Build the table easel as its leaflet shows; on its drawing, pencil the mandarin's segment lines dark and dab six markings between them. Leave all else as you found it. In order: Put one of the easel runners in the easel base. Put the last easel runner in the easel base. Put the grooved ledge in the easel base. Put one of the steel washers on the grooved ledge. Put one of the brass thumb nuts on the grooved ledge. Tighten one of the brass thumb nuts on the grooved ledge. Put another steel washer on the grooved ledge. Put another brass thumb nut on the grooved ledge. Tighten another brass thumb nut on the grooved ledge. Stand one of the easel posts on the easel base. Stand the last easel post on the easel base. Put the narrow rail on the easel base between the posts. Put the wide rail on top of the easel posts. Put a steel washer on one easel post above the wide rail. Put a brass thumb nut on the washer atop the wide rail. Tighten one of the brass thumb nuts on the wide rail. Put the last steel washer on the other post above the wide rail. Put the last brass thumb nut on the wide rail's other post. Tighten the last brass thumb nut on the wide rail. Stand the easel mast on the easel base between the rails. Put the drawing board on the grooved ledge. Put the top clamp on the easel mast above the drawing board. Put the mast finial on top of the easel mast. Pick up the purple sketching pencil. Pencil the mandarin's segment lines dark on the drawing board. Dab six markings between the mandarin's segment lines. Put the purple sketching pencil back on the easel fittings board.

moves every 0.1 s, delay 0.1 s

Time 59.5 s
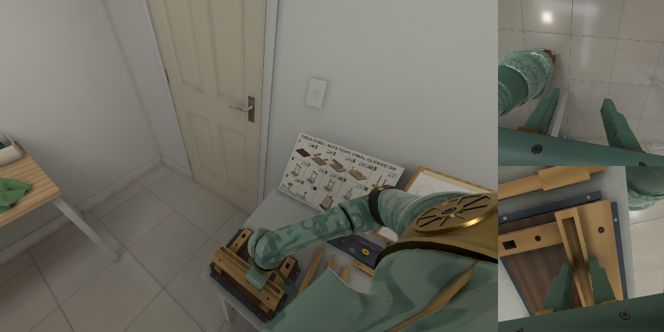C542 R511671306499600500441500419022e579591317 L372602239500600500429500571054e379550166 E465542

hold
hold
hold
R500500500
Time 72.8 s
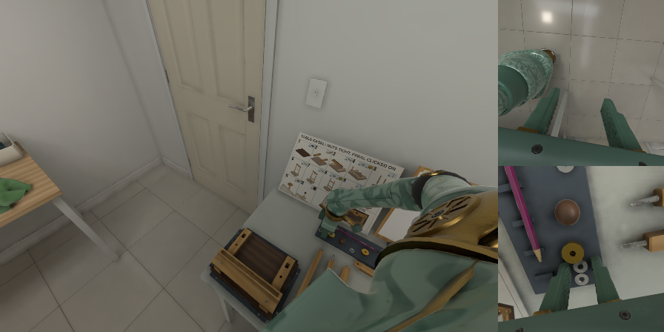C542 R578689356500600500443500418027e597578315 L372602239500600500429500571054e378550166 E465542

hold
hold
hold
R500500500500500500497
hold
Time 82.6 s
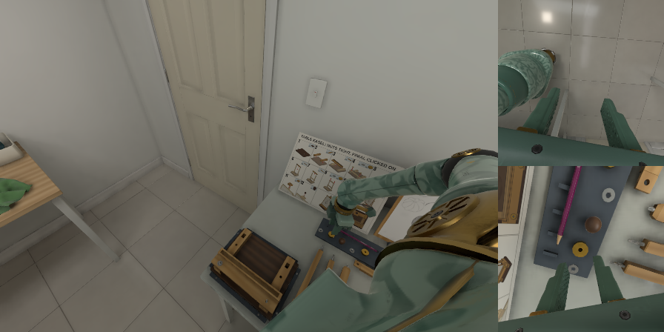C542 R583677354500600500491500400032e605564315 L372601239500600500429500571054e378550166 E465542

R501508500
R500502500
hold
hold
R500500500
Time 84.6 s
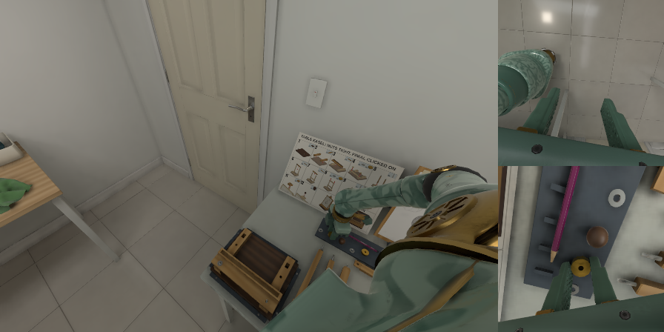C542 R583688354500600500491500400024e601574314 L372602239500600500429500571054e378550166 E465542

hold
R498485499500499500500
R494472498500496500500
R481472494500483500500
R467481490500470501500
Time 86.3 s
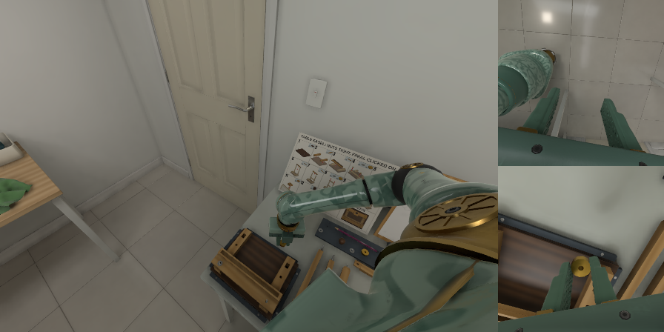C542 R528672336500600500600500503024e590578321 L372602239500600500429500571054e378550166 E465542

R457496487499463500500
R457495487500463501500
R457495486500463501500
R458496486500463500500
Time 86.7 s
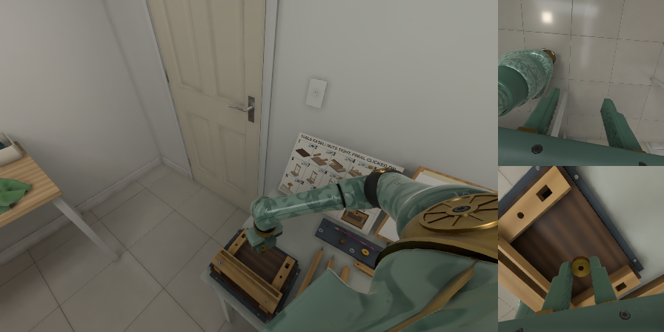C542 R510671331500600500584500554024e578584324 L372602239500600500429500571054e379550166 E465542

R458496486500463500500
R458496486500463500500
R457496486500463501500
R459497487500465501500
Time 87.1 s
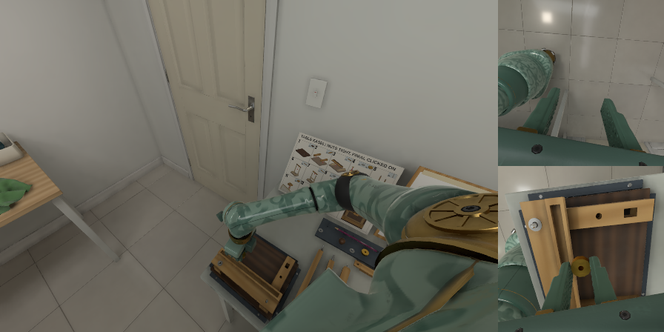C542 R492669325500600500543500590024e562588326 L372602239500600500429500571054e378550166 E465542

R470501490500474500500
R482505494500485500500
R492504498500493501500
R497502499500497501500
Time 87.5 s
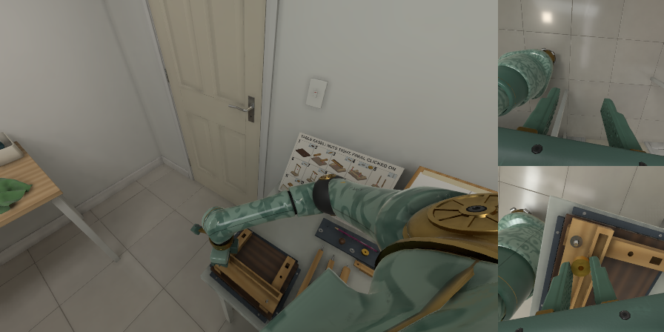C542 R481670321500600500511500599024e550591325 L372602239500600500429500571054e379550166 E465542

hold
hold
hold
R492503500
R485506501
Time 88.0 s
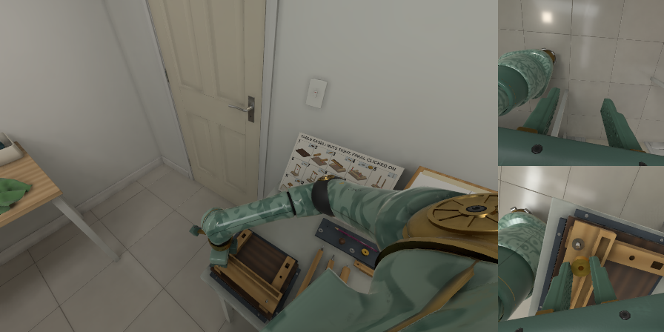C542 R480671321500600500510500600024e549591325 L372602239500600500429500571054e379550166 E465542

R487504501
R494502501500500500500
R499500500
hold
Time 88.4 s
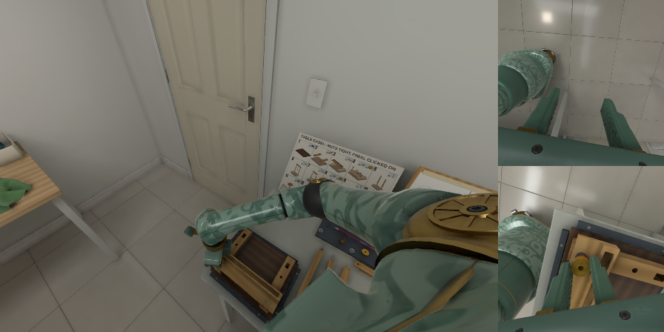C542 R476672322500600500510500600024e544592324 L372602239500600500429500571054e379550166 E465542

hold
R500500500
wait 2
R500501500
R500502500
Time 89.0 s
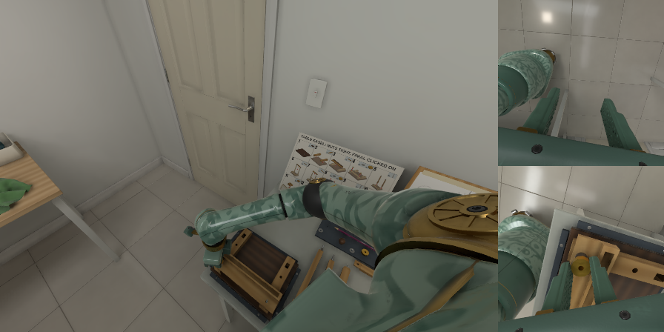C542 R475672322500600500510500600024e544592324 L372602239500600500429500571054e378550166 E465542

R500503499
R500504499
R500505500
R501505500
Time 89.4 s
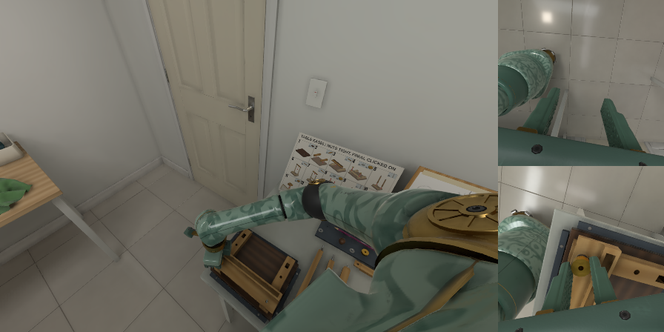C542 R475674322500600500510500600024e544593323 L372602239500600500429500571054e378550166 E465542

R501504500
hold
R500500500
hold
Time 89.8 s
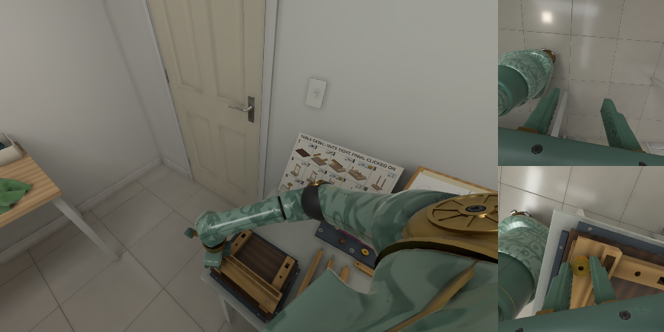C542 R475675322500600500510500600024e543593323 L372602239500600500429500571054e378550167 E465542

hold
hold
hold
R500500500500523500500
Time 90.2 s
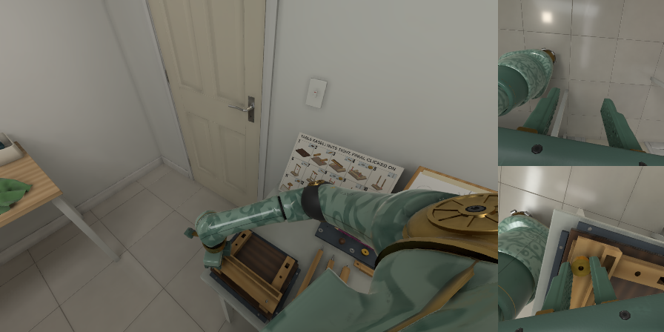C542 R475675322500600500510500600024e543593323 L372602239500600500429500571054e378550167 E465542

R500500500500546500500
R500500500500556500500
R500500500501556500500
R500500500501556500500
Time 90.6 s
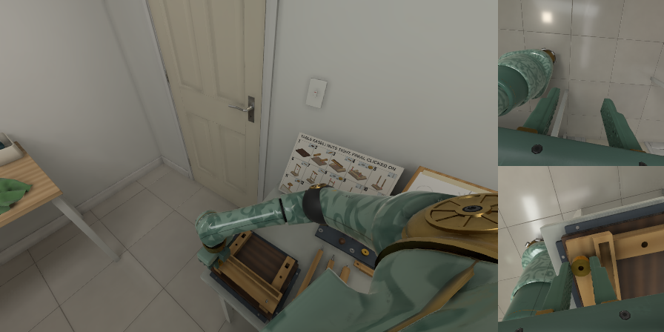C542 R475675322500600500567500574024e544595322 L372602239500600500429500571054e378550166 E465542

R500500500500557500500
R500500500500557499500
R501500500500556499500
R501500500500556500500
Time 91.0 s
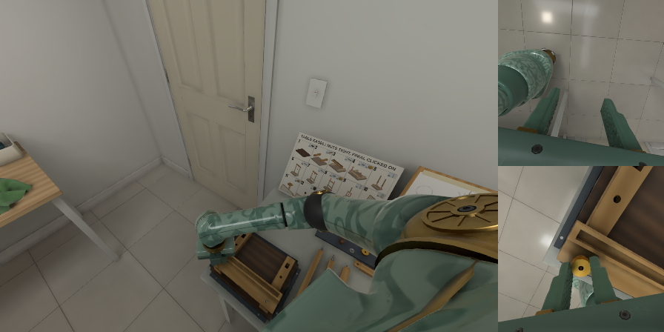C542 R475675322500600500600500501024e545597319 L372602239500600500429500571054e378550166 E465542

R501500500500556499500
R501500500500557499500
R501500500500557499500
R501500500500556499500
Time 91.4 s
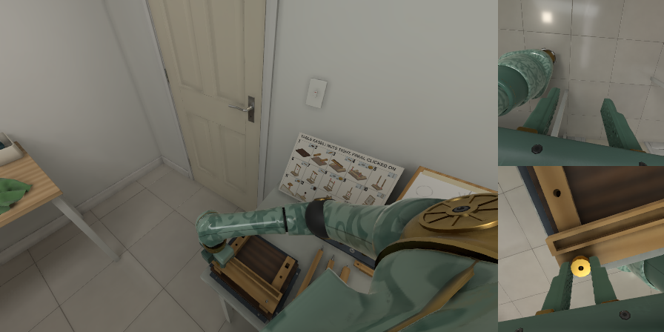C542 R475675322500600500568500427024e545600316 L372602239500600500429500571054e379550166 E465542

R501500500500556499500
R501500500500557499500
R501500500500557499500
R501500500500556499500
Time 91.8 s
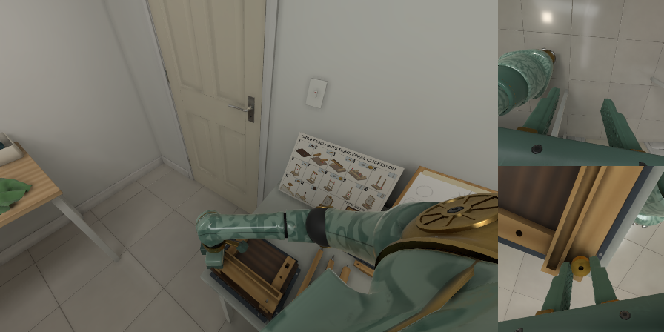C542 R475675322500600500492500400024e546603312 L372602239500600500429500571054e379550166 E465542

R501500500500556500500
R500500500501556500500
R500500500501557500500
R501500500500557500500
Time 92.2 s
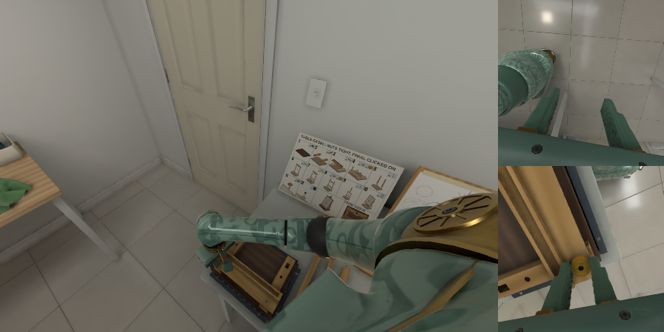C542 R475675322500600500422500438024e546606308 L372602239500600500429500571054e378550166 E465542

R501500500500556500500
R501500500501556499500
R501500500501553499500
R501500500500533500500
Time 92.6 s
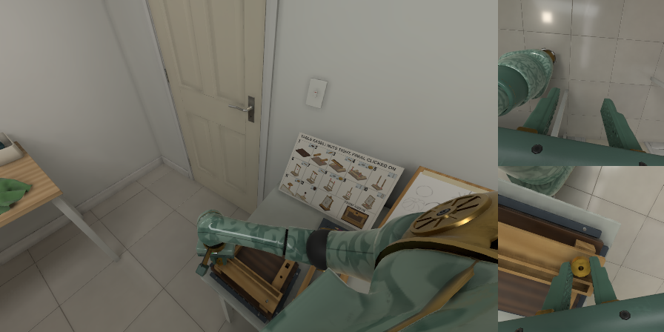C542 R475675322500600500401500516023e545610301 L372602239500600500429500571054e379550166 E465542

R501500500500513500510
R501500500500502500508
hold
hold
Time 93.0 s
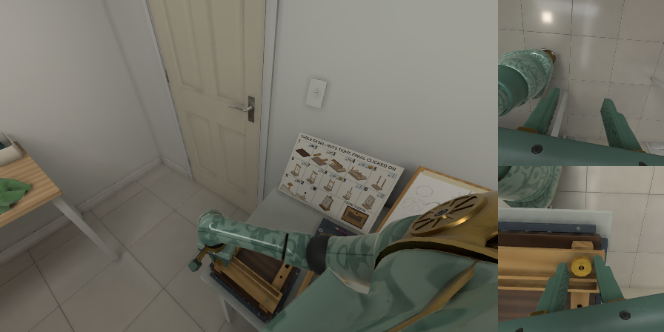C542 R475675322499600499406500535031e544611299 L372602239500600500429500571054e378550166 E465542

R499500500500496500500
R499500500500477500500
R500499500500456500500
R500499500500446500500
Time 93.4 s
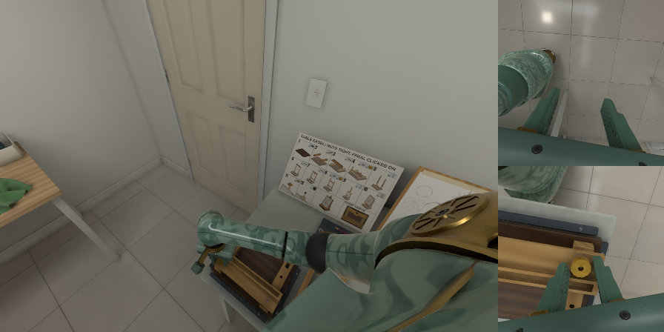C542 R475675322500600500401500513031e545611300 L372602239500600500429500571054e379550166 E465542

R500500499499444500500
R500500499499444500500
R500499500499443500500
R501499500500443500500
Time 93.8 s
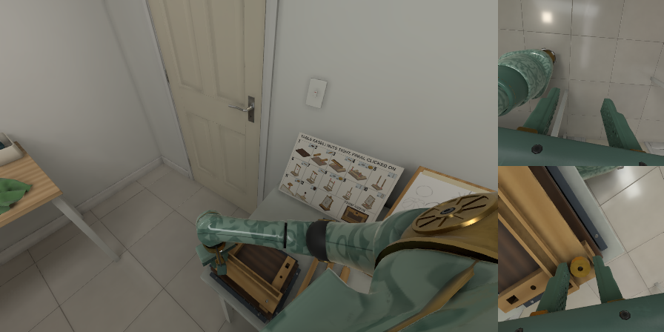C542 R475675321500600500423500437031e545607306 L372602239500600500429500571054e379550166 E465542

R500499500500444501500
R500500500499444501500
R500500500499444500500
R500499500500444500500
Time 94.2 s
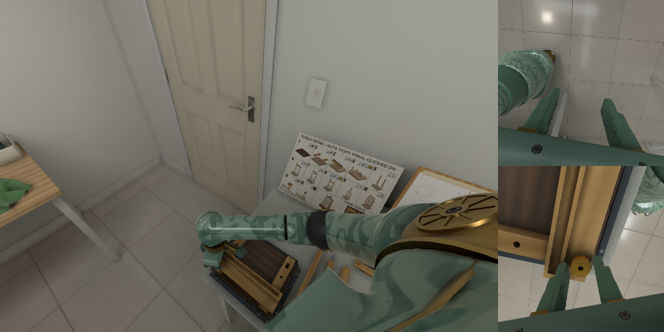C542 R475675322500600500495500400031e546604311 L372602239500600500429500571054e378550166 E465542

R500499499500443500500
R500500499500443500500
R500500500499444500500
R500500500499444500500
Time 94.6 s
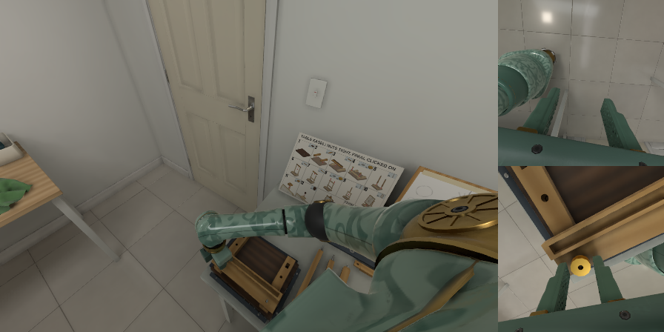C542 R475675322500600500570500429031e545601315 L372602239500600500429500571054e378550166 E465542

R500499500500444500500
R501499500500443501500
R501499500500443501500
R500500499499444500500
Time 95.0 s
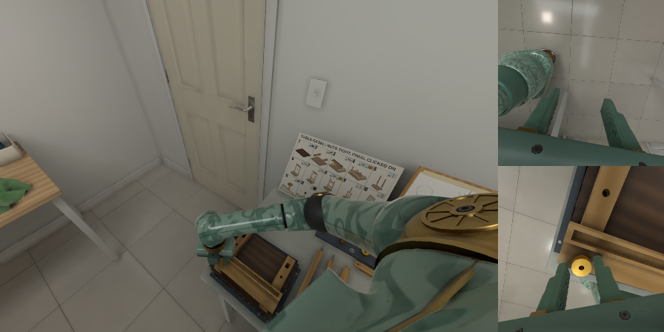C542 R475675322500600500600500504031e545598318 L372602239500600500429500571054e379550166 E465542

R499500499499444500500
R500500500500444500500
R500499500500444501500
R500499500499443501500
